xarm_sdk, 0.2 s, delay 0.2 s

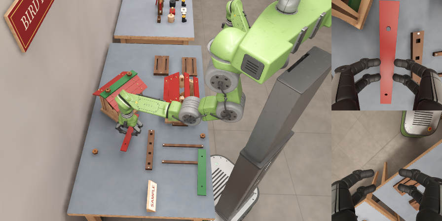R 472 -422 199, 0 0 -100, -10 99 0, 48, tips 18 -32 131, 18 32 131, -18 32 131, -18 -32 130. L 425 394 90, 0 1 -100, -82 -58 0, 25, tips 18 21 130, 18 -20 130, -18 -20 130, -18 21 131. Base. Camera -268 803 1254, 45 -43 -78, -68 -73 1
right.set_servo_cartesian([472.4, -422.4, 199.2, 180.0, -0.1, -174.2])
right.set_gripper_position(323)
right.move_thumb(18.4, -32.2, 130.5)
right.move_index(18.4, 31.7, 130.7)
right.move_middle(-18.4, 31.7, 130.9)
right.move_ring(-18.4, -32.0, 130.3)
left.set_servo_cartesian([424.8, 393.7, 90.1, -179.9, 0.3, -54.6])
left.set_gripper_position(169)
left.move_thumb(18.4, 21.3, 129.8)
left.move_index(18.4, -19.8, 130.2)
left.move_middle(-18.4, -19.9, 130.3)
left.move_ring(-18.4, 20.8, 130.6)
base.move(0.0, 0.0, 0.0)

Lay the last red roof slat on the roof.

right.set_servo_cartesian([471.0, -421.9, 200.0, 180.0, 0.0, -174.2])
right.set_gripper_position(324)
right.move_thumb(18.4, -32.1, 130.5)
right.move_index(18.4, 32.4, 130.7)
right.move_middle(-18.4, 32.4, 130.8)
right.move_ring(-18.4, -32.1, 130.2)
left.set_servo_cartesian([423.5, 394.4, 90.6, -179.8, 0.2, -54.6])
left.set_gripper_position(69)
left.move_thumb(18.4, 16.9, 127.7)
left.move_index(18.4, -11.3, 126.1)
left.move_middle(-18.4, -9.4, 125.3)
left.move_ring(-18.4, 9.3, 125.1)
base.move(-66.1, -18.2, 3.5)
